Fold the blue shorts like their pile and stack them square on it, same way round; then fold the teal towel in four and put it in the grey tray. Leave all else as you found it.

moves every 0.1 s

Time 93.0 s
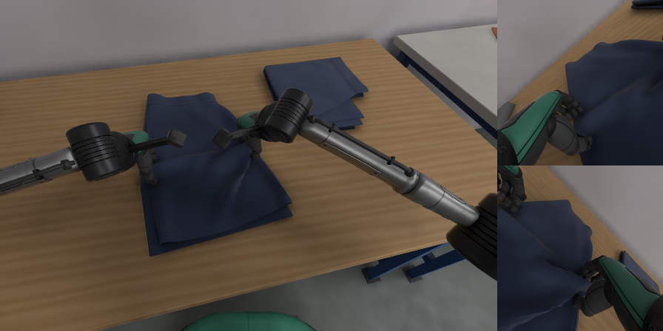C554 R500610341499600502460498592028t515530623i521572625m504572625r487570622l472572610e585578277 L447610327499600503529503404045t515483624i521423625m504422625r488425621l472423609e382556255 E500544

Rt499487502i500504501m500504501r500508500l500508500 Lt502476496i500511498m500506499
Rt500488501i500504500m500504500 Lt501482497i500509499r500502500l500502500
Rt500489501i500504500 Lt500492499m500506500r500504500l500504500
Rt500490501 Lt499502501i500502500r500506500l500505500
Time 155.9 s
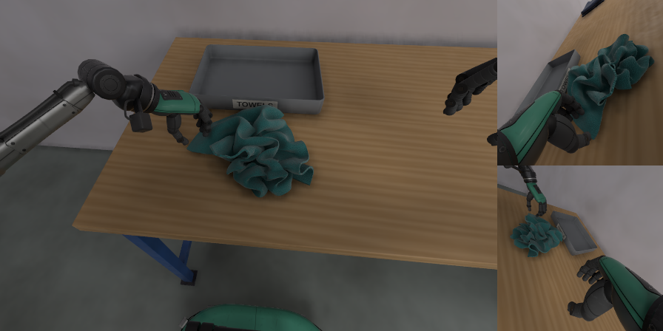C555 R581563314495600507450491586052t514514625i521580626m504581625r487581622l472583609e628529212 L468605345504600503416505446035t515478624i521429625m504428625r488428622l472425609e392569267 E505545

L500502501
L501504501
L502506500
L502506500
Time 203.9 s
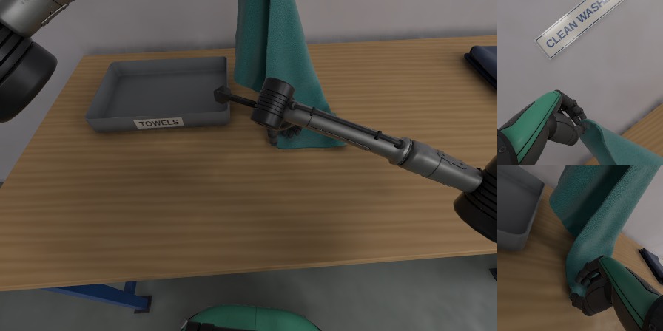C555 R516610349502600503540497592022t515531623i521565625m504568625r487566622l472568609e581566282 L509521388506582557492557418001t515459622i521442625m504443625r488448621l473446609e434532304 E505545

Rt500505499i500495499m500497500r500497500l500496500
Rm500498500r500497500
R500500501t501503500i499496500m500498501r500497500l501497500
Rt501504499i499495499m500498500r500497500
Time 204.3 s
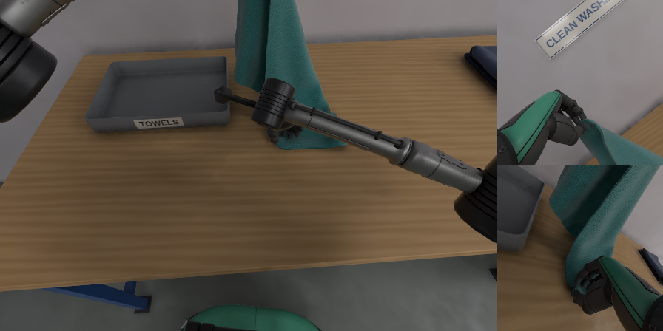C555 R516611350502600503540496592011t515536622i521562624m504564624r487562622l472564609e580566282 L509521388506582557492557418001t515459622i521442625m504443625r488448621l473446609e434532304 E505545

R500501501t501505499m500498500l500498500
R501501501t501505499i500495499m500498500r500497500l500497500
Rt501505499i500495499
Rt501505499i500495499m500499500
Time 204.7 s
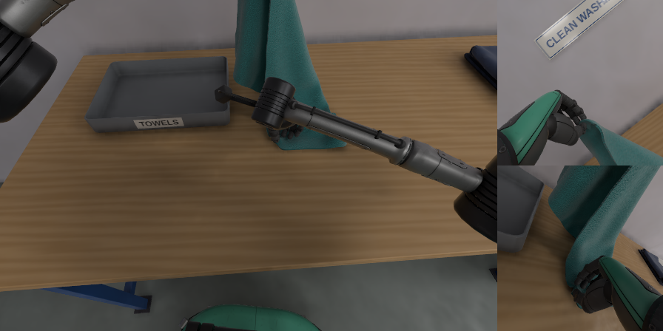C555 R516611350502600503540496592008t515538622i521560624m504561624r487559622l472561609e581566282 L509521388506582557492557418001t515459622i521442625m504443625r488448621l473446609e434532304 E505545

R500501501t501506498i500494499m500498500r500498500l500498500
hold
R500501501t501506498
Rt501507498i500494498m500499500r500499500l500499500
Rl500499500
R500501501r500499500
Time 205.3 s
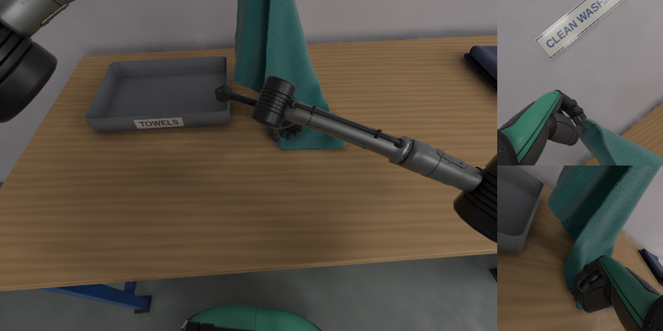C555 R516611351502600503540496592004t515539622i521558624m504558623r487556622l472558609e580566283 L509521388506582557492557418001t515459622i521442625m504443625r488448621l473446609e434532304 E505545

Rm500499500l500499500
Rr500499500
Rt502507498
Ri499494499
Rl500499500
Rt502508498r500499500
Ri499494498m500499500
Rr500499500l500499500
Rt502509497i500493498r500499500
Rm500499500
hold
Rr500499500l500499500
Ri499493498m500499500
hold
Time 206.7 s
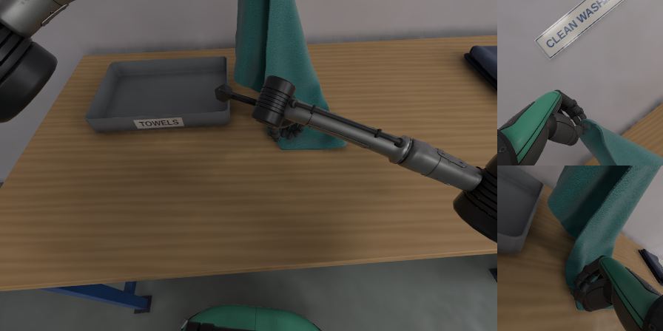C555 R516610351502600503540496592002t514539623i521557625m504555624r487553622l472554609e580566283 L509521388506582557492557418001t515459622i521442625m504443625r488448621l473446609e434532304 E505545

Rt502510497
Rm500498500
Ri499492498r500499500
Rl501499500
Rt502511496
Ri500492497m500498499r500499500l500498500
Rl500499500
Ri500492497
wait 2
R500498499
R500494499
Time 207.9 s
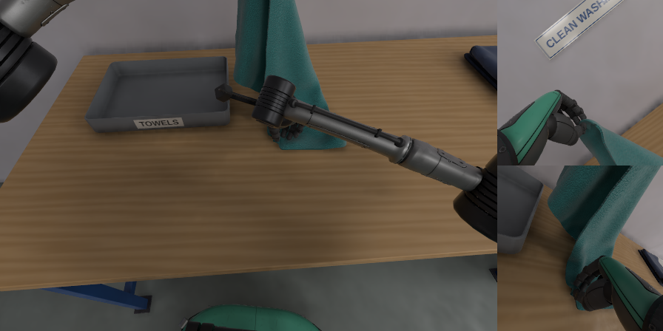C555 R516610351502600503540496592002t514539623i522556625m504554624r487551622l472553609e580566283 L509521388506582557492557418001t515459622i521442625m504443625r488448621l473446609e434532304 E505545

R500490500
R500486500
R500485500e502492504
R500486500
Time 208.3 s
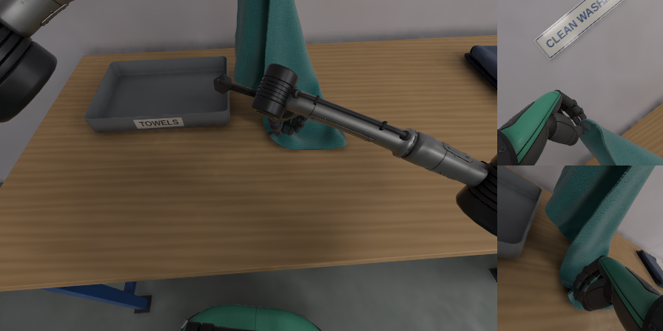C555 R516606350502600503540497592001t514539623i522556625m504554624r487551622l472553609e581564284 L509521388506582557492557418001t515459622i521442625m504443625r488448621l473446609e434532304 E505545

R500488500
R500489500
hold
hold
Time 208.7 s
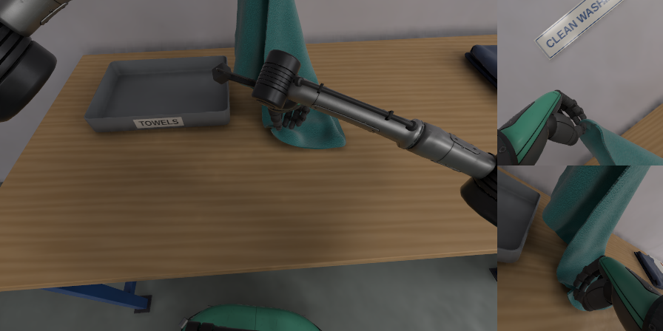C555 R516601351502600503540496592001t514539623i522556625m504554624r487551622l472553609e581562284 L509521388506582557492557418001t515459622i521442625m504443625r488448621l473446609e434532304 E505545

hold
hold
R504495499501499501500 L496499497499501499500
R508491498501497502500 L493498493
R511488497501496502500 L490497491498501499500
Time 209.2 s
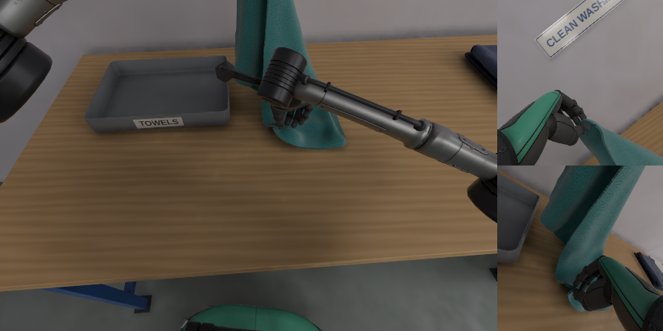C555 R518599350500600504538496592001t514539623i522556625m504554624r487551622l472553609e584562283 L507521386508583556491556418001t515459622i521442625m504443625r488448621l473446609e432533304 E505545

R512487496501496502500 L490497490497502498500
R513486497501495503500 L489498490497502498500
R513485497501494503500 L488498489497502498500
R514484496501494503500 L486497488497502497500
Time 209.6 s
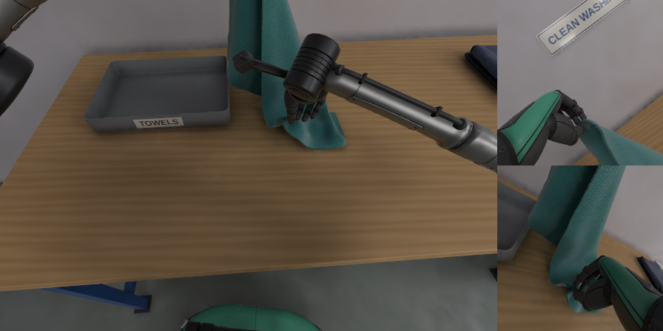C555 R523593349496600506531496595001t515539623i522556625m504554624r487551622l472553609e591560280 L503520382511584552491553416001t515459622i521442625m504443625r488448621l473446609e427534303 E505545

R515483496501494503500 L486497487497502497500
R515482496502494503500 L485497487497502498500
R516480496502494504500 L485497487496503498500
R516479496501493504500e521489487 L485497486496503497500
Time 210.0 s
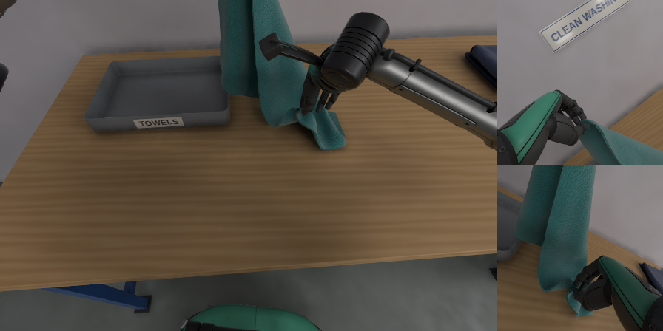C555 R530585348490599508523495597001t515540623i522556625m504554624r487551622l472553609e600558275 L497519376516586548489550414001t515459622i521442625m504443625r488448621l473446609e420535300 E505545

R516478497501493504500m500499500e521488486 L484497485496503497500
R516477496502493504500 L483497484496503497500
R517476496502492504500 L483497484496503497500
R517476496502492504500 L483498484496503497500
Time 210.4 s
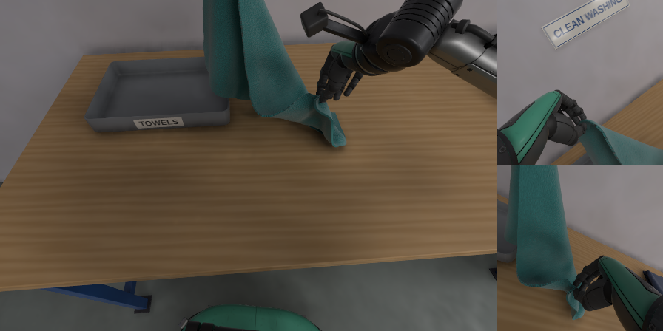C555 R537576346484598509512493599000t515540623i522556626m504553624r487551622l472553609e609553268 L490518369523588542488546412001t515459622i521442625m504443624r488448621l473446609e413537297 E505545

R516475496501492504500 L483497484496503497500
R516474497501492504500 L483498484495503497500
R516473497502492504500 L483497483495503497500e482499489
R515473496502492504500t501510497 L483498483496503497500
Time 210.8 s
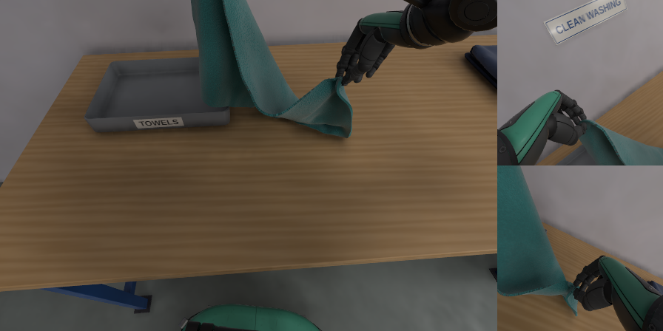C555 R542566345477597509502492600000t515540623i522556626m504553624r487551622l472553609e615549262 L483517363528589537486541410001t515459622i521443625m504443624r488448621l473446609e405538293 E505545

R514473496502492504500 L483497483496503497500
R514472497502492504500i499491497 L483498483496503497500
R514472497501492504500m500499500r500499500l500499500 L483498483496503497500
R514473497501493504500t501510497 L484499484495503497500
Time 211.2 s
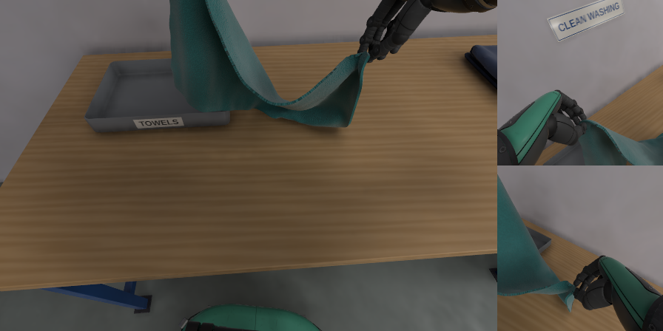C555 R549552344470595508490488599000t515541623i521557626m504553624r487551622l472553609e619545257 L475517355534589530484537408001t515459622i521443625m504444624r488448621l473446609e398539287 E505545

R513472497502493504500 L484498484495503497500
R512472497502493504500i499490496 L484498484496503497500
R511472497502493504500t501510496i499489496m500499500r500499500l500499500 L485498484496503497500
R511473498501493504500e502492499 L485499484496503497500
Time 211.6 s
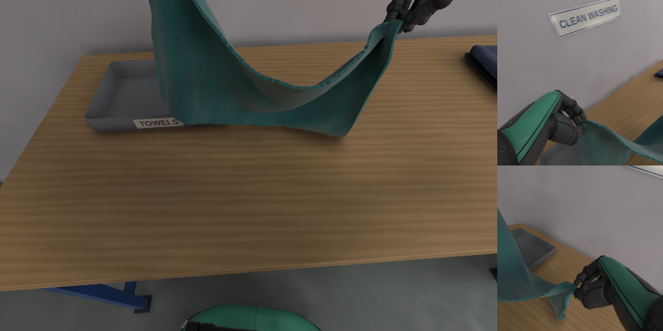C555 R554542343464593508481485597000t515541623i521558626m504552624r487550622l472552609e620543255 L470516348538589524482532407001t515459622i521443625m504444624r488448621l473446609e392540282 E505545

R510474498501493504500 L486499485496503498500
R509475498502493504500 L487499486497503498500
R508475498502494503500 L487499486497502498500
R508477498501494503500 L487499487497502497500
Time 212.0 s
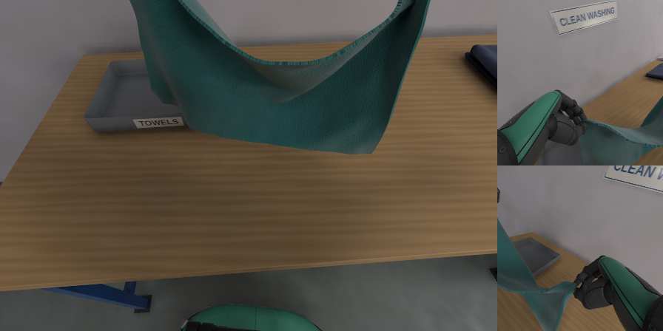C555 R558529342458590506472481594000t515542623i521558626m504551624r487549622l472551609e620540256 L463516341543589517479528406001t515459622i521443625m504444624r488448621l473446609e387540275 E505545

R507477498501494503500 L488499488497502497500
R507479498501495503500 L490500489497502498500
R506480499501496502500 L491500489497502499500
R505482499501496502500 L492499490497502499500
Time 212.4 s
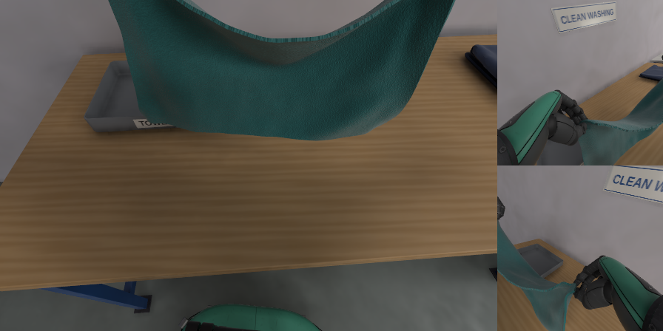C555 R561520341454588504465478591000t515542623i521558626m504551624r487549622l472551609e619538259 L459516336546588512477525406001t515459622i521443625m504444624r488448621l473446609e383540270 E505545

R504485499501496502500 L493499492498502499500
R503491499 L495500495499501499500
hold
hold
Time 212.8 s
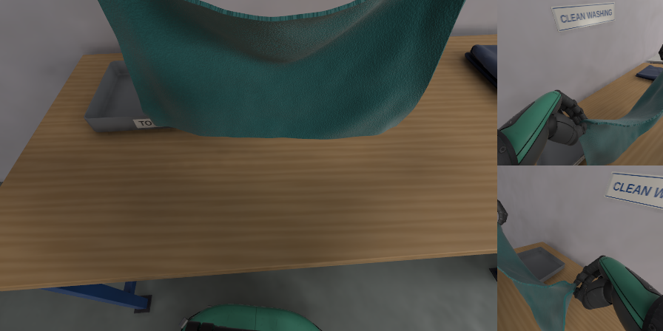C555 R562516341452588503462476590000t515542623i521558626m504551624r487549622l472551609e618537260 L457516334547587510476524406001t515459622i521443625m504444624r488448621l473446609e381540267 E505545

hold
hold
hold
hold
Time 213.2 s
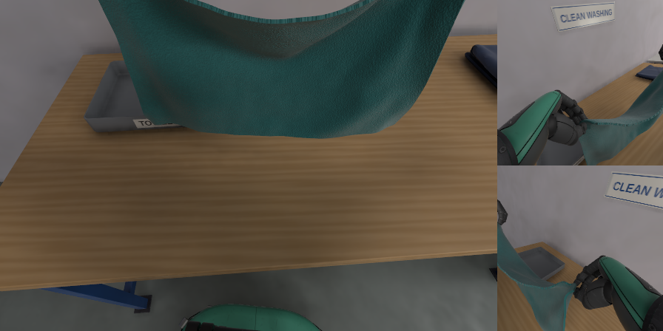C555 R562516341452588503463476590000t515542623i521558626m504551624r487549622l472551609e618537260 L457516334547588510476524406001t515459622i521443625m504444624r488448621l473446609e381540267 E505545

hold
E499497
E494479
E487454
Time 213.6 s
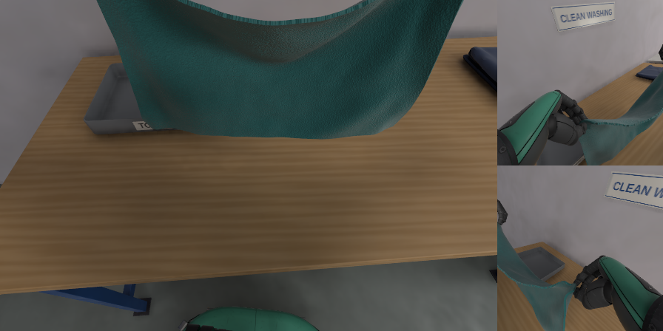C554 R562516341452588503462476590000t515542623i521558626m504551624r487549622l472551609e618537260 L456516333547588510476524406001t515459622i521443625m504444624r488448621l473446609e381540267 E505545

E482433
E481433
E487453
hold
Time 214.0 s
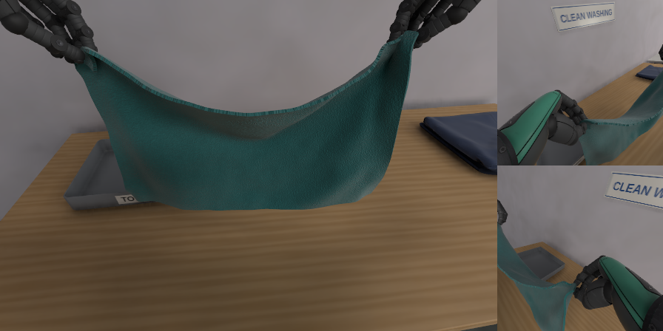C540 R554521342452588499456476587000t515542623i521558626m504551624r487549622l472551609e615542266 L449521327547588513483524404001t515459622i521443625m504444624r488448621l473446609e379545256 E501530

hold
hold
hold
hold
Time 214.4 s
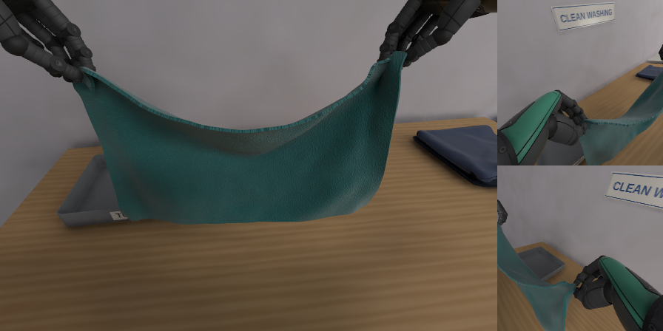C537 R552522342452588499455476586000t515542623i521558626m504551624r487549622l472551609e615543267 L448522326546588514484524404001t515459622i521443625m504444624r488448621l473446609e379546254 E500527

hold
hold
hold
hold
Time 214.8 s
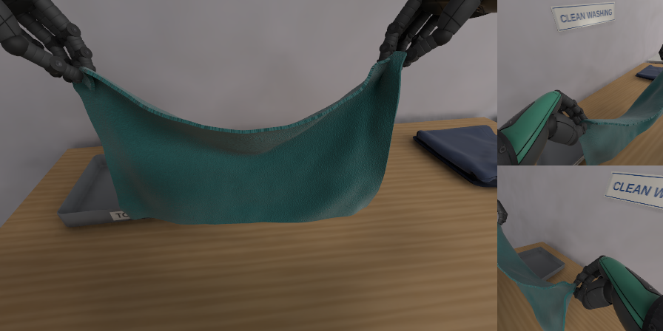C537 R552522342452588499455476586000t515542623i521558626m504551624r487549622l472551609e615543267 L448522326546588514484524404001t515459622i521443625m504444624r488448621l473446609e379546254 E500527

hold
hold
hold
hold
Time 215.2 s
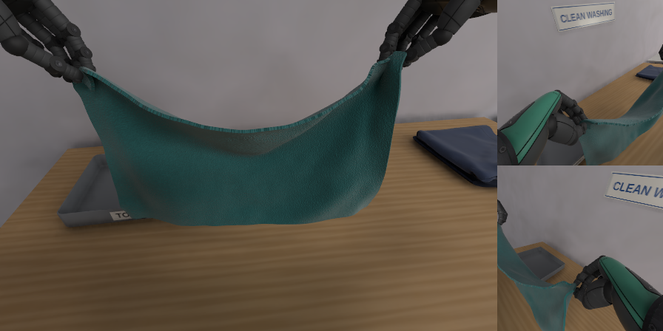C537 R552522342452588499455476586000t515542623i521558626m504551624r487549622l472551609e615543267 L448522326546588514484524404001t515459622i521443625m504444624r488448621l473446609e379546254 E500527

hold
hold
hold
hold
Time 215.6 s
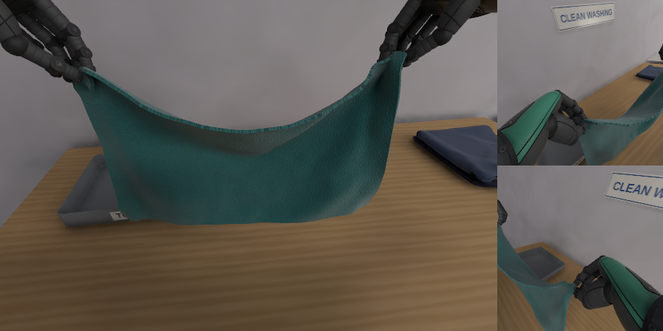C537 R552522342452588499455476586000t515542623i521558626m504551624r487549622l472551609e615543267 L448522326546588514484524404001t515459622i521443625m504444624r488448621l473446609e379546254 E500527

hold
hold
hold
hold
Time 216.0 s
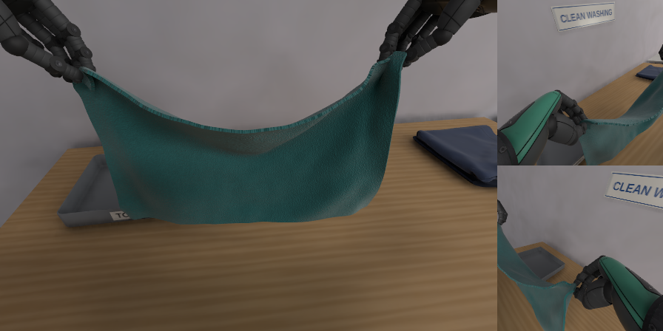C537 R552522342452588499455476586000t515542623i521558626m504551624r487549622l472551609e615543267 L448522326546588514484524404001t515459622i521443625m504444624r488448621l473446609e379546254 E500527

hold
hold
hold
hold
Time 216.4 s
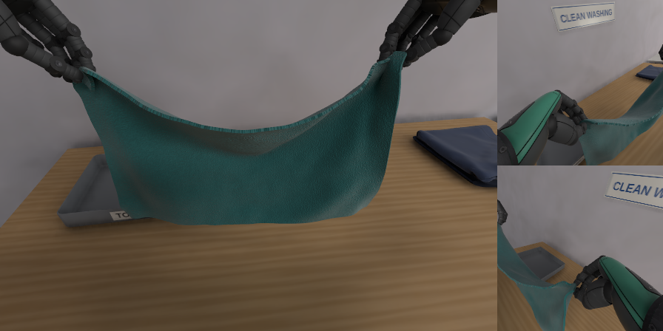C537 R552522342452588499455476586000t515542623i521558626m504551624r487549622l472551609e615543267 L448522326546588514484524404001t515459622i521443625m504444624r488448621l473446609e379546254 E500527

hold
hold
hold
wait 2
B498500501
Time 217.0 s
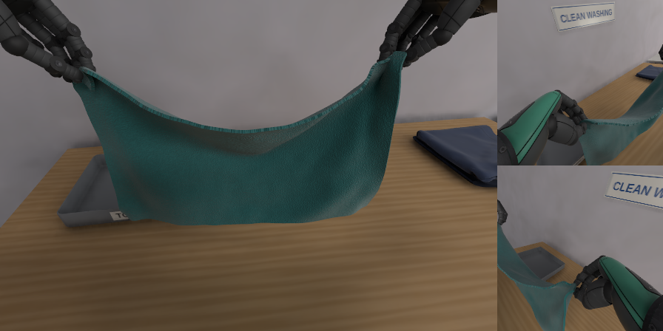C537 R552522342452588499455476586000t515542623i521558626m504551624r487549622l472551609e615543267 L448522326546588514484524404001t515459622i521443625m504444624r488448621l473446609e379546254 E500527

B489498505
B475496511
B463494516
B459494517
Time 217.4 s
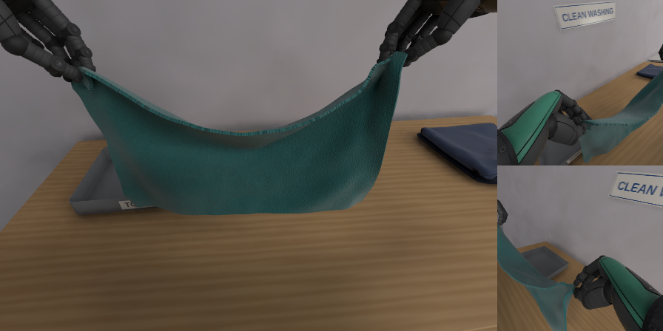C537 R552522342452588498455477586000t515542623i521558626m504551624r487549622l472551609e615543266 L448522326546588513484523404001t515459622i521443625m504444624r488448621l473446609e379546252 E500527

B466495515
B481497509
hold
hold
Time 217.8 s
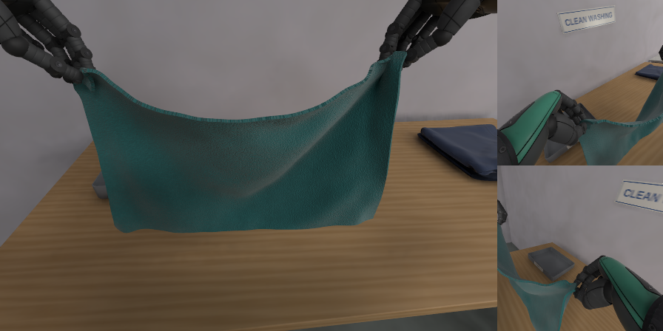C537 R552522342452588499455476586000t515542623i521558626m504551624r487549622l472551609e615544268 L448522326546587514484524404001t515459622i521443625m504444624r488448621l473446609e379546255 E500527

hold
L500497496
hold
hold
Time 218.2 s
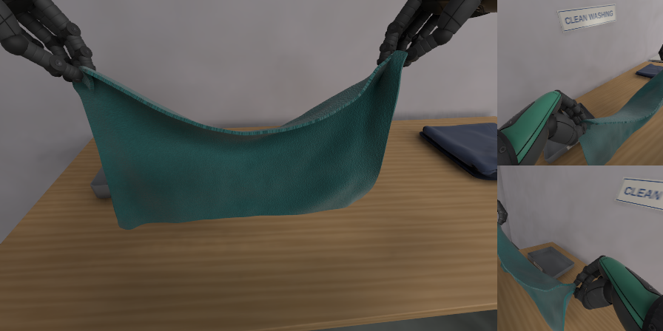C537 R552522342452588499455476586000t515542623i521558626m504551624r487549622l472551609e615544268 L448522326546587514484524404001t515459622i521443625m504444624r488448621l473446609e379546254 E500527

hold
hold
hold
hold
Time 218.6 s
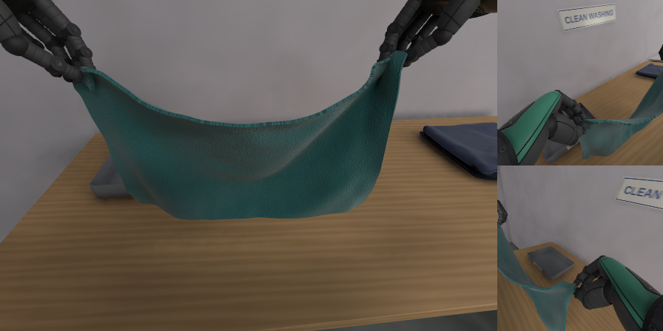C537 R552522342452588499455477586000t515542623i521558626m504551624r487549622l472551609e615543267 L448522326546588514484523404001t515459622i521443625m504444624r488448621l473446609e379546253 E500527

hold
hold
hold
hold
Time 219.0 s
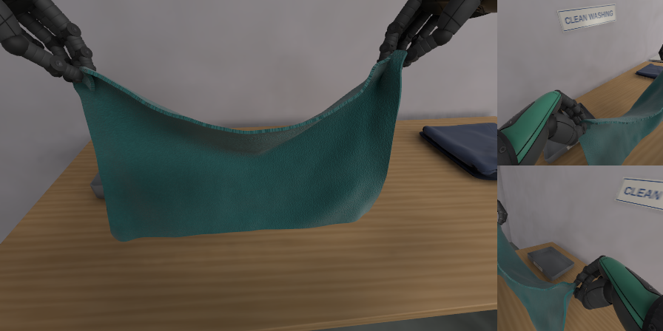C537 R552522342452588499455476586000t515542623i521558626m504551624r487549622l472551609e615543267 L448522326546588514484524404001t515459622i521443625m504444624r488448621l473446609e379546254 E500527

hold
hold
hold
hold
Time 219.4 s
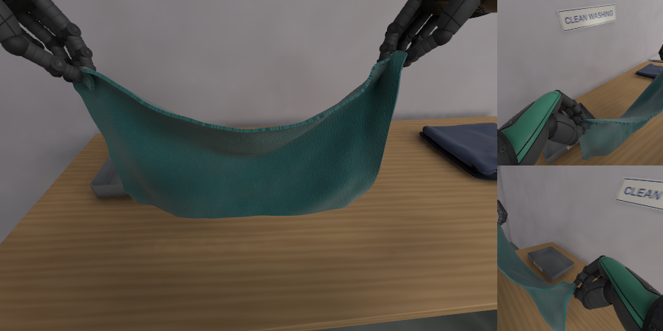C537 R552522342452588499455476586000t515542623i521558626m504551624r487549622l472551609e615544267 L448522326546588514484524404001t515459622i521443625m504444624r488448621l473446609e379546254 E500527

R503501493 L501501495
R505503486500501500500 L503503489500501500500
R507503480 L504503484
R509503477500501500500 L505502481500501500500
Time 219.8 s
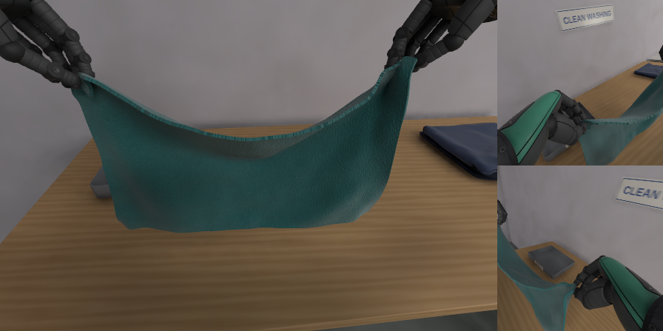C537 R554523337452588499456476587000t515542623i521558626m504551624r487549622l472551609e618544262 L449523322546588514483524404001t515459622i521443625m504444624r488448621l473446609e377546250 E500527

R511503475500501500500 L505503479500502500500
R511504474 L505504478
R511505473500501500500 L505505478500501500500
R512505472 L506505478500501500500e495495479
